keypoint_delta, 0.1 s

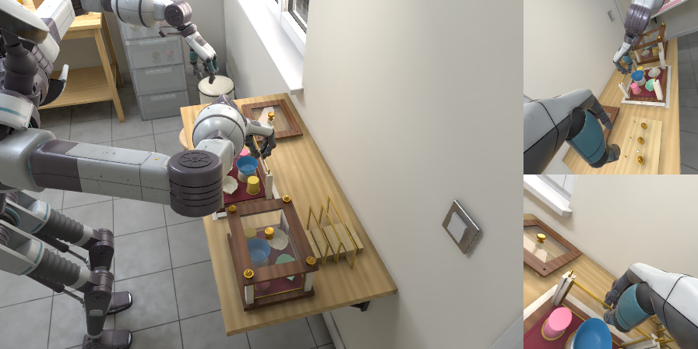R 3 937 1079, 7 100 -2, 95 -6 32, 0, tips 21 47 153, 33 67 154, 9 65 155. L -217 829 1408, 0 100 0, -86 0 51, 19, tips 21 -31 153, 23 -86 155, 9 -55 93. Base. Camera 1067, 1 70 72, 100 -1 0

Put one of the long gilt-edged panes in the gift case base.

R501501500t500502500i500499500m500499500 L500500500504500498496500502t500500500i500500500m500501499 B500500500
